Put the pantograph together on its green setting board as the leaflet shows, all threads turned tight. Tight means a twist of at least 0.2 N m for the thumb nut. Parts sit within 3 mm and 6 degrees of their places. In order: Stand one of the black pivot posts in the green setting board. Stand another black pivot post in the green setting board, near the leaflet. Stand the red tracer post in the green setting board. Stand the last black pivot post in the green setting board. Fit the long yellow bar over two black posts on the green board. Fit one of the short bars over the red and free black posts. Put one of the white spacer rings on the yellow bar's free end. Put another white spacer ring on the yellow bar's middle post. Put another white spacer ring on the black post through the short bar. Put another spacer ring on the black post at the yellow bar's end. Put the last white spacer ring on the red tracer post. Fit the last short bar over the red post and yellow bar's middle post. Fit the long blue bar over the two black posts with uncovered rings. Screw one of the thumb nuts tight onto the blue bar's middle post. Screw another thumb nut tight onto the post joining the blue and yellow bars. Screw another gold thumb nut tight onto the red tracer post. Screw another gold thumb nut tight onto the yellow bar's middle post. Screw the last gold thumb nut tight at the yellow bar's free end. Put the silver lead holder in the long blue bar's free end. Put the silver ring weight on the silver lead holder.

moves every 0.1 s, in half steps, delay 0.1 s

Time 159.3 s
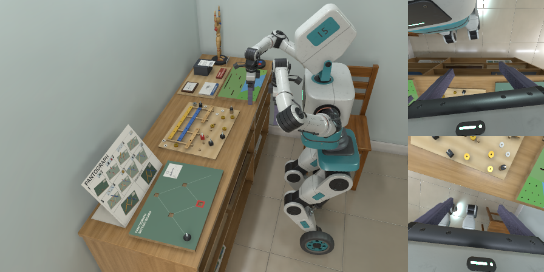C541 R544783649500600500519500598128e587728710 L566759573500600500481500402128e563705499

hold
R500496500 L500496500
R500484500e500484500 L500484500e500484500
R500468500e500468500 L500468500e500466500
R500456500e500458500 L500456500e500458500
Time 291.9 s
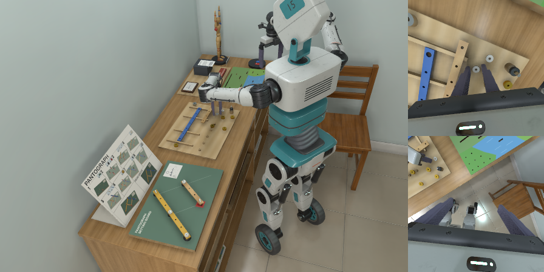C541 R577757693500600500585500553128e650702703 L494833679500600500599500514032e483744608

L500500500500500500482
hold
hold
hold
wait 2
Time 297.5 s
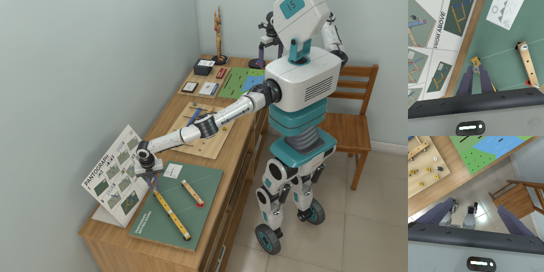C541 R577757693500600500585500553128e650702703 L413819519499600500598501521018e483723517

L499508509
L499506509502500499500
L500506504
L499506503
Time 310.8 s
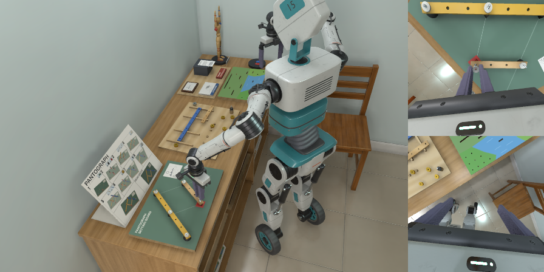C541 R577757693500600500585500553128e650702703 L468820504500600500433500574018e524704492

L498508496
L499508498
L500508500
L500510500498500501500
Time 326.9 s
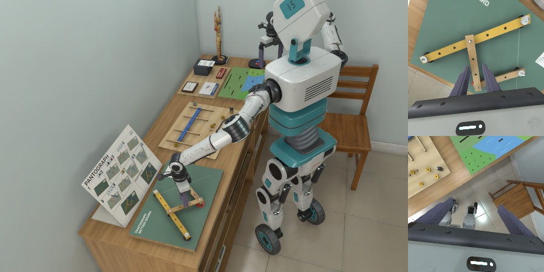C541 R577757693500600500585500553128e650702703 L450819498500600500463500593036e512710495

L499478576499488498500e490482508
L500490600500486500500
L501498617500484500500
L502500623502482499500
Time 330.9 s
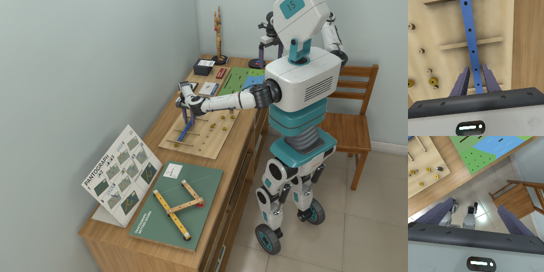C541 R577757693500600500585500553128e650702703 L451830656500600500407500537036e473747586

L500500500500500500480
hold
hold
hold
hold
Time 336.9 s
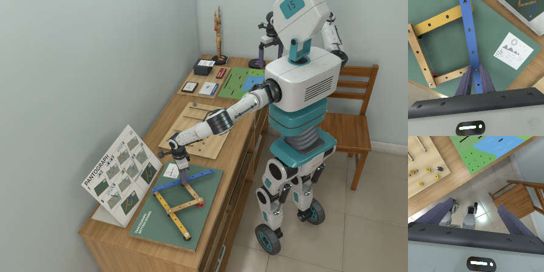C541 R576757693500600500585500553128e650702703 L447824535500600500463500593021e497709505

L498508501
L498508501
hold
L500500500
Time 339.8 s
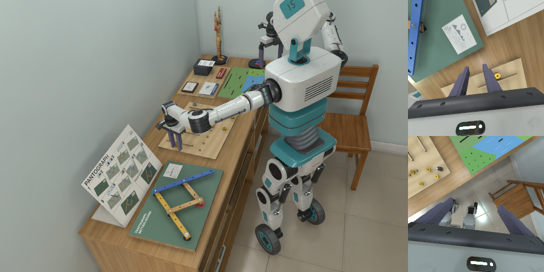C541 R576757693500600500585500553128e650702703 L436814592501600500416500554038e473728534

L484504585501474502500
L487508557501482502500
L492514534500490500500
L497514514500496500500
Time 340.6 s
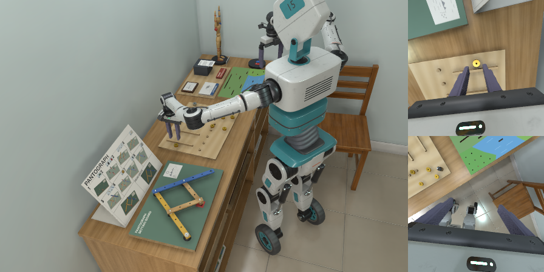C541 R577757693500600500585500553128e650702703 L432818610500600500407500537038e469735547

L497516499
L497532499
L498546501
L499550503501500502500
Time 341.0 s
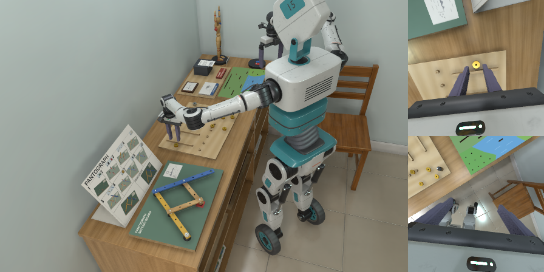C541 R577757693500600500585500553128e650702703 L432821610500600500407500538038e469736547

L500546500
L500536500
L500522500
L500512500
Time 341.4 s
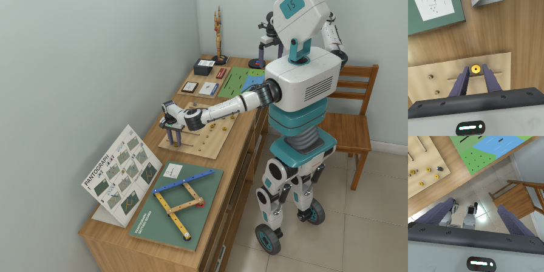C541 R577757693500600500585500553128e650702703 L432832610500600500407500537038e469740550

hold
hold
L500500500500500500481
hold
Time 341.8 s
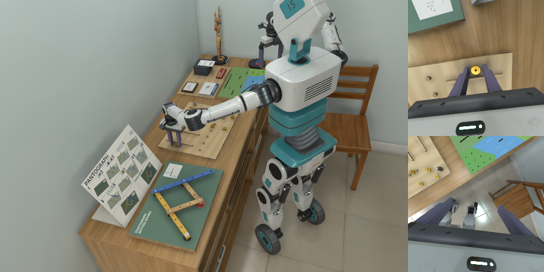C541 R577757693500600500585500553128e650702703 L432833610500600500407500538038e469740550

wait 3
L500500500500500500492
hold
hold
L500490500
L501476497500498500500
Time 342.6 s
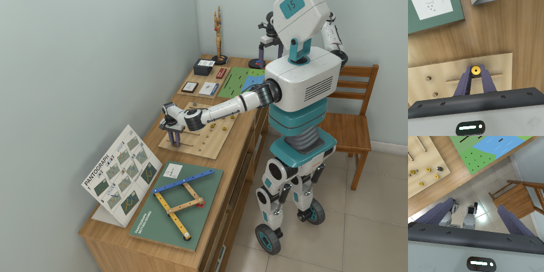C541 R577757693500600500585500553128e650702703 L432833610500600500407500538024e469740550

L501460491500496500500
L504446479500492500500
L508440458500482500500
L513440434499470498500
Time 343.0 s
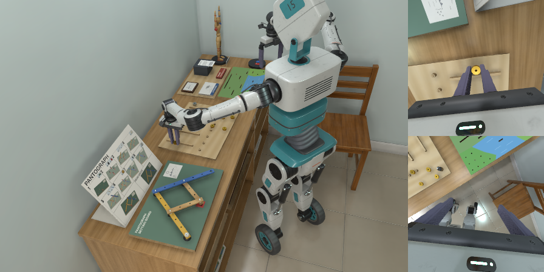C541 R576757693500600500585500553128e650702703 L432823607499600500405499533024e470734542

L518452408501460497500
L521468389501454497500
L522482382499450498500
L523494380499448498500e547446426
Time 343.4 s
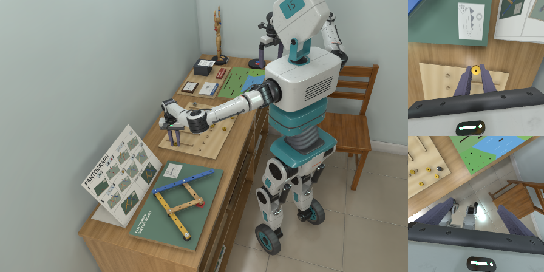C541 R576757693500600500585500553128e650702703 L436814589499600501400499506024e475725528

L523500378499448498500e552452433
L523500378501448497500
L521500380499450498500
L520500388500454500500
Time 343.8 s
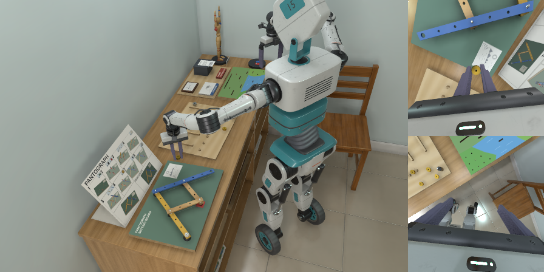C541 R576757693500600500585500553128e650702703 L441813562500600501406500466024e487713512

L516504404500460500500
L514508425499468498500e532484478
L509512453497480499500
L504516474498490501500
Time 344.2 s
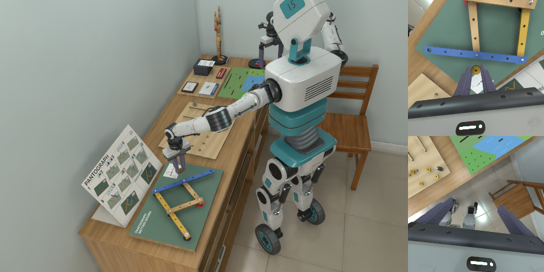C541 R577757693500600500585500553128e650702703 L445814540500600501421501439024e497706505

L502514488
L499510498
hold
hold
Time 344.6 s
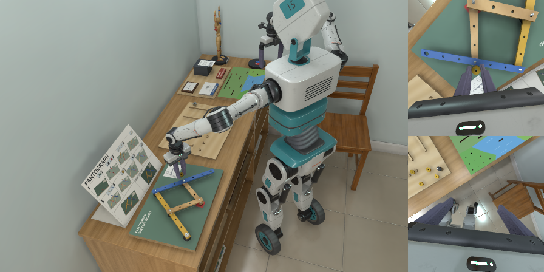C541 R577757693500600500585500553128e650702703 L445817537500600500424500435024e497706505

hold
L502502499
L505504496
L506506493
L506506493
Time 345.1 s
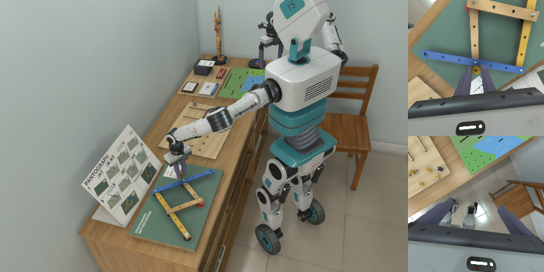C541 R576757693500600500585500553128e650702703 L446818537500600500423500436024e497706505

L506506493
L506506493
L507506495
L505506496
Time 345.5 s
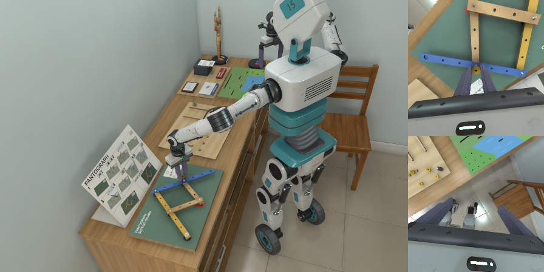C541 R576757693500600500585500553128e650702703 L447819535500600500423500436024e498705504

L501506497
L500508500
L500508500
L500508500
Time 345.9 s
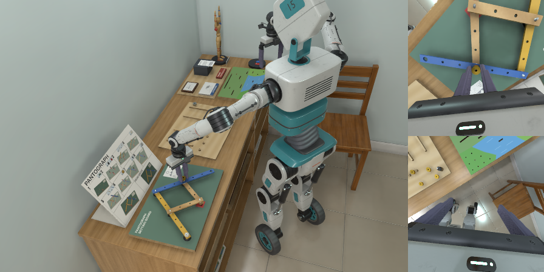C541 R576757693500600500585500553128e650702703 L447821535500600500423500436024e497706505

L500508500
hold
L500500500
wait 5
L499500498500548500500
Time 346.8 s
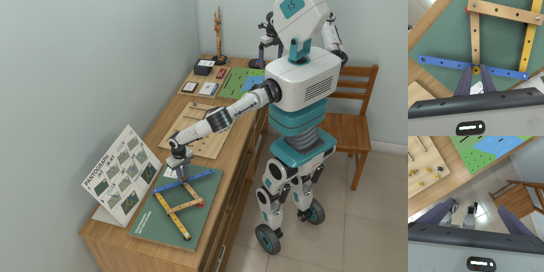C541 R577757693500600500585500553128e650702703 L447822535500600500423500436024e497706505

L499500498500598500500
L500500500500616500500e504510494
L500500500500616500500
L500500500500616500500
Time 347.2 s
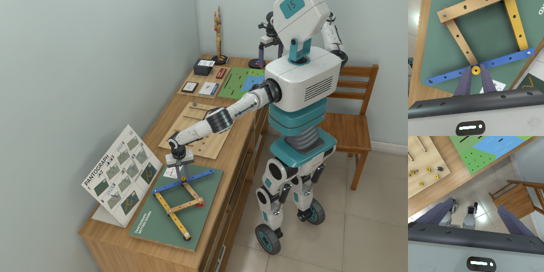C541 R576757693500600500585500553128e650702703 L447822534500600500401500489024e497707504

L500500500500618500500e501508497
L500500500498618501500
L500500500500616500500e503506497
L500500500500616500500
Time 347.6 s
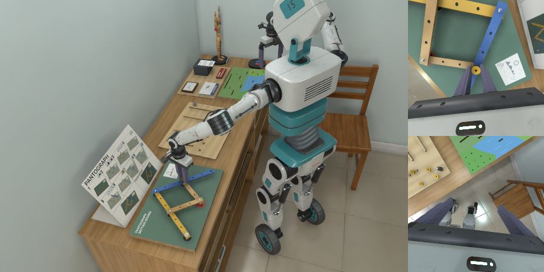C541 R577757693500600500585500553128e650702703 L447822535500600500438500579024e498709504

L500500500500616500500e501508497
L500500500500618500500
L500500500500618500500e503506497
L500500500500616500500
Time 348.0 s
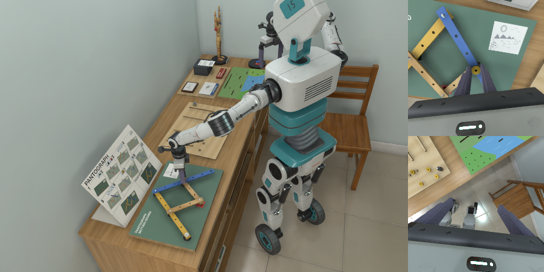C541 R576757693500600500585500553128e650702703 L447822535500600500512500599024e498709503

L500500500500616500500e503508497
L500500500500618500500
L501500502500618500500
L501500502500616500504e503504497
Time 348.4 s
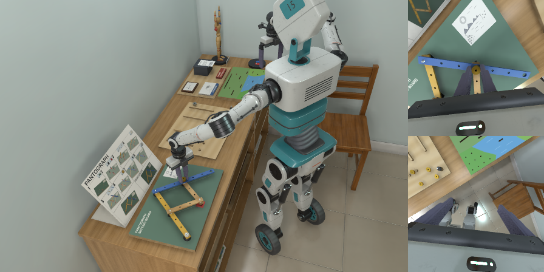C541 R577757693500600500585500553128e650702703 L447822535500600500585500553024e499711502

L501500502500616500500
L500500500500618500500e503508497
L500500500500618500500
L500500500500616500500
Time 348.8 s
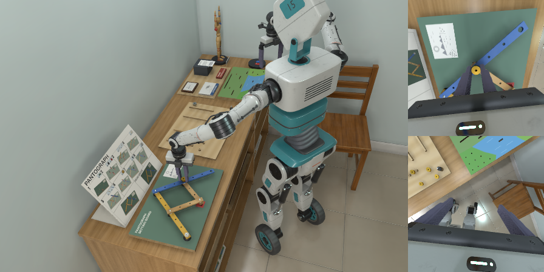C541 R577757693500600500585500553128e650702703 L447822535500600500594500467024e499712502

L500500500500614500510e503506497
L500500500500594500509
L499502498500558500500
L501502497500484500500
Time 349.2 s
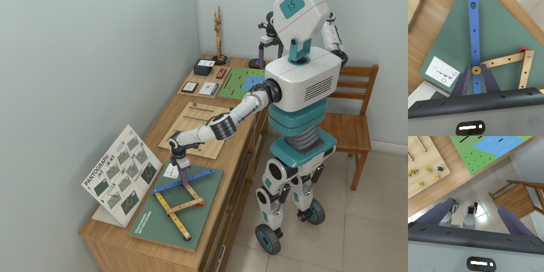C541 R577757693500600500585500553128e650702703 L447822535500600500535501406034e500712501

L500500500500416500500e500500500
L500498500500388500500
L500500500500384500500
L500500500500384500500e495496504
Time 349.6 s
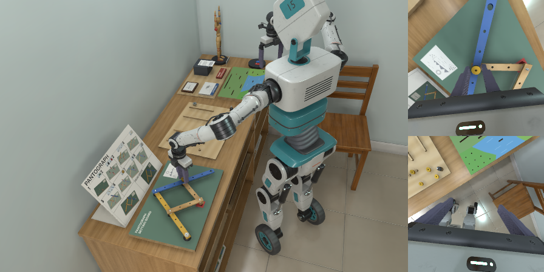C541 R577757693500600500585500553128e650702703 L447822535500600500575500434033e500712501

L498500501500382500500
L498500501500382500500e498502501
L500500500500384500500
L500500500500384500500
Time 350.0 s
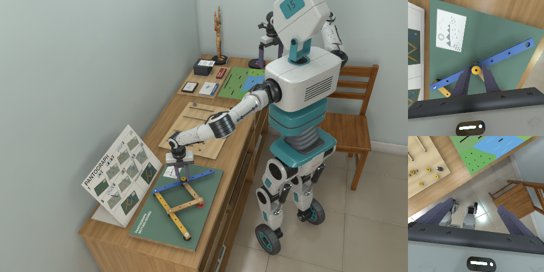C541 R576757693500600500585500553128e650702703 L447822535500600500596500529033e499711502

L500500500500382500500e497494503
L500500500500382500500
L500500500500384500500e502496499
L500500500500384500500
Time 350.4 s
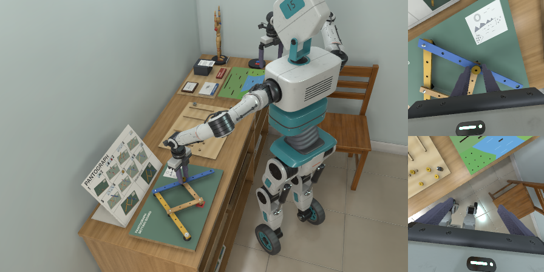C541 R577757693500600500585500553128e650702703 L447822535500600500547500588033e498710503

L500500500500382500500
L500500500498384501500e497496503
L502500499498384501500
L500500500500382500500
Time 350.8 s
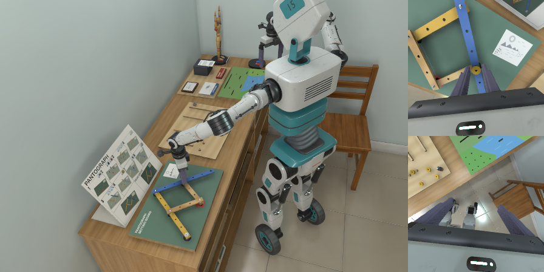C541 R577757693500600500585500553128e650702703 L447822535500600500461500592033e498709504

L500500500500382500500e497494503
L501500502500384500500
L500500500500384500500e497496503
L500500500500384500500
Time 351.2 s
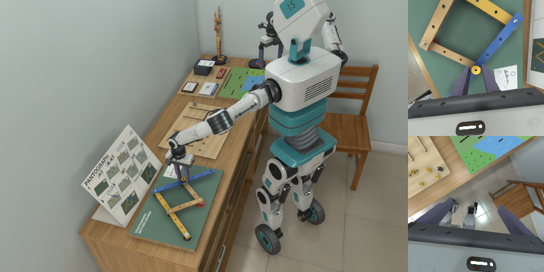C541 R576757693500600500585500553128e650702703 L447822535500600500404500527033e497707504

L500500500500388500486e497496503
L500500500500408500500
L500500500500434500500
L500500500500464500500
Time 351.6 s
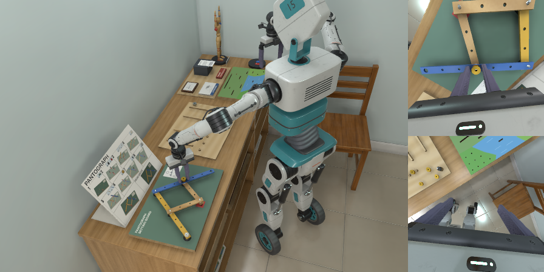C541 R577757693500600500585500553128e650702703 L447822535500600500414500448033e496706505

hold
hold
L500500500500500500492
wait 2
L500500500500550500500e504510494
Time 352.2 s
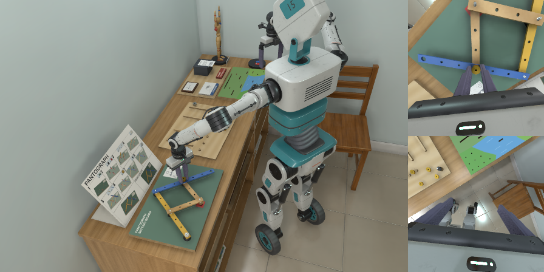C541 R577757693500600500585500553128e650702703 L447822535500600500424500435025e496706505

L500500500500600500500
L500500500500616500500
L500500500500616500500e503506497
L500500500500618500500
